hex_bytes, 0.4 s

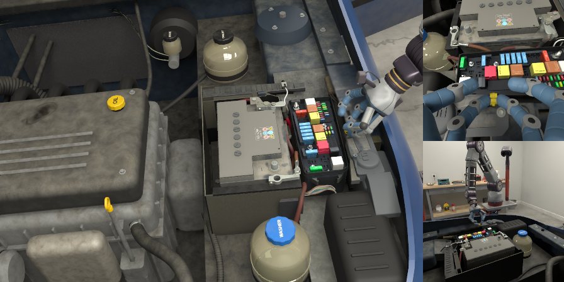R 249 858 847, -66 75 -7, -2 7 100, 38, tips 18 -27 131, 18 27 131, -18 11 148, -18 -12 148. Camera 889, -8 72 69, 99 11 0

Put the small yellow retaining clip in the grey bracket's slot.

80C806800800800800B2B8008008008008008008007A87E180085C7D6
